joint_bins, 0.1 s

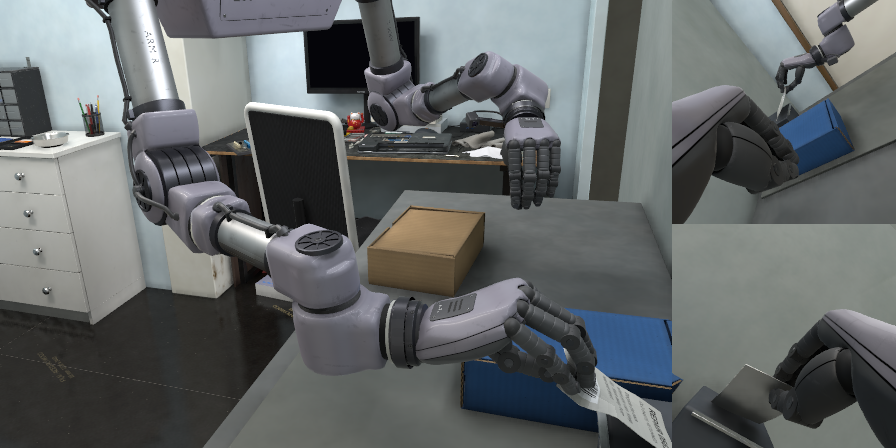R joints 17 4 75 101 -32 -95, 661 -123 989, 73 43 -53, 46 27 85, 0, tips 15 38 123, 21 50 124, 5 50 125, -11 54 121, -28 49 110. L joints -17 22 130 59 -59 -38, 397 187 1011, 27 -32 -91, -58 69 -42, 0, tips 15 -41 124, 21 -51 126, 5 -50 126, -11 -51 122, -29 -52 109. Torso joints 667. Base. Camera 872 -565 1297, -72 60 -34, 65 76 -5

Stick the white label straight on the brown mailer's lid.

122 128 147 107 129 153 0 128 129 127 128 127 128 128 127 127 128 128 128 128 128 128 128 128 128 128 128 128 0 128 128 128 128 128 128 128 128 128 128 128 128 128 128 128 128 128 128 128
